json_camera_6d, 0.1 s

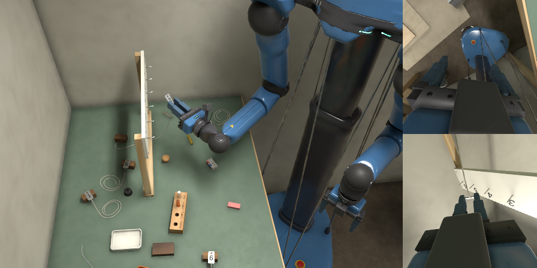R -98 -107 1404, -71 -61 36, -68 47 -56, 19. L 431 264 1249, 0 65 76, -77 -48 42, 94. Base. Camera 2093, 0 -66 -76
{"right": {"position": [-0.098, -0.107, 1.404], "rotation": [-0.173, 0.640, 0.748, -0.685, 0.468, -0.559], "gripper": 0.019}, "left": {"position": [0.431, 0.264, 1.249], "rotation": [-0.637, 0.583, -0.504, -0.771, -0.481, 0.417], "gripper": 0.094}, "base": [0.000, 0.000, 0.000]}

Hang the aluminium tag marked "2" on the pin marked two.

{"right": {"position": [-0.097, -0.090, 1.392], "rotation": [-0.243, 0.612, 0.753, -0.581, 0.530, -0.618], "gripper": 0.016}, "left": {"position": [0.431, 0.264, 1.249], "rotation": [-0.637, 0.583, -0.504, -0.771, -0.481, 0.417], "gripper": 0.094}, "base": [0.000, 0.000, 0.000]}
